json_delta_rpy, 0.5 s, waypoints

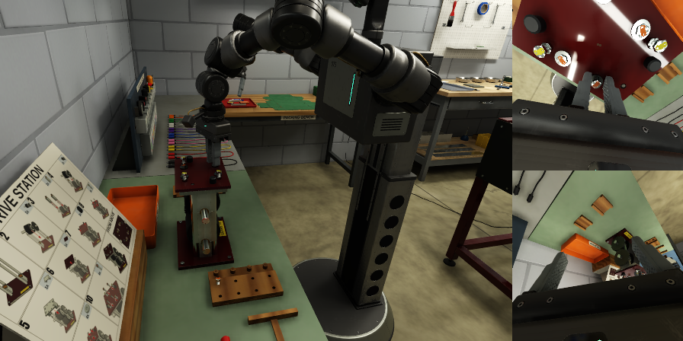R 455 -334 1122, 25 40 -88, -85 53 0, 100. L 570 125 1026, 0 0 -100, 41 -91 0, 20. Camera 667 950 1394, -24 -87 -43, -97 24 4

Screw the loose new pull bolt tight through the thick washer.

{"right": {"position": {"x": -0.2, "y": 0.6, "z": 0.3}, "rotation": {"roll": 0.0, "pitch": 0.0, "yaw": -0.7}}, "left": {"position": {"x": -4.9, "y": 3.6, "z": 0.9}, "rotation": {"roll": 0.0, "pitch": 0.0, "yaw": 49.8}}}
